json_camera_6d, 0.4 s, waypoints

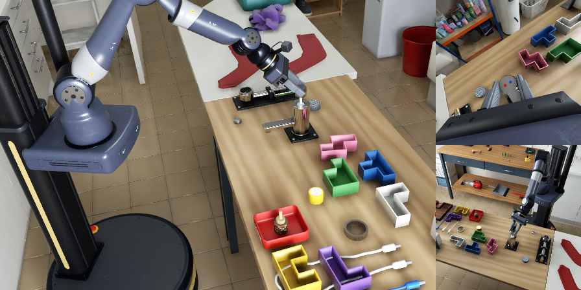R 251 -172 1473, 76 58 30, -15 61 -78, 37. Camera 1750, -10 -79 -60
{"arm": {"position": [0.251, -0.172, 1.473], "rotation": [0.634, -0.545, -0.548, -0.152, 0.608, -0.780], "gripper": 0.037}}

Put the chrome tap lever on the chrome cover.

{"arm": {"position": [0.253, -0.162, 1.480], "rotation": [0.630, -0.561, -0.536, -0.145, 0.594, -0.792], "gripper": 0.000}}
